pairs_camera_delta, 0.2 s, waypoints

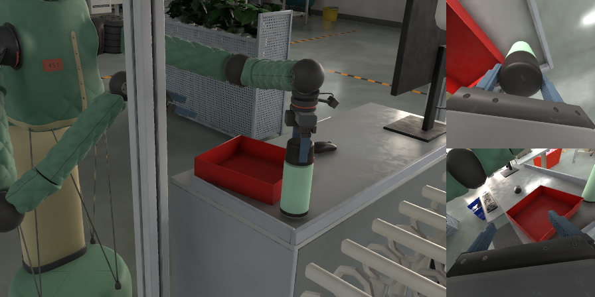R -112 -131 1511, 84 24 48, 34 45 -82, 110. L 206 7 1309, -3 91 40, 9 41 -91, 77. Camera 726, 3 -92 -40

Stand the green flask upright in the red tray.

R: position x=+10 y=+7 z=+9 rotation rx=+0.3 ry=+0.4 rz=+0.4 | L: position x=-9 y=-50 z=-11 rotation rx=-0.3 ry=+0.0 rz=-0.2 grip=-10
